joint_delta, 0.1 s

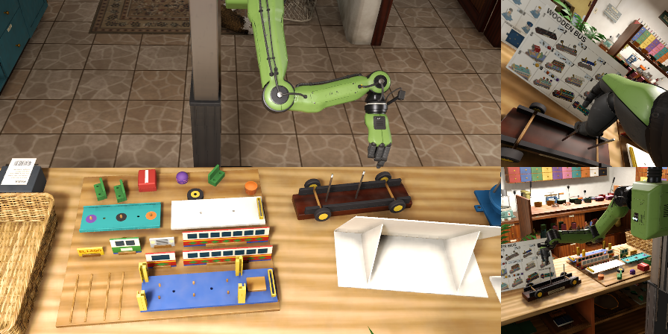R joints 3 44 102 -104 89, 407 -510 205, 1 -11 -99, -1 -99 11, 20, tips 15 22 124, 15 71 125, 6 43 75, -10 40 66. Torso joints 903. Base. Camera -47 -1485 1172, 6 70 -72, 100 -4 4

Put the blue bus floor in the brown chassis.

R501499502498500501t500500500i500500500m500501500r500500500 B492500501
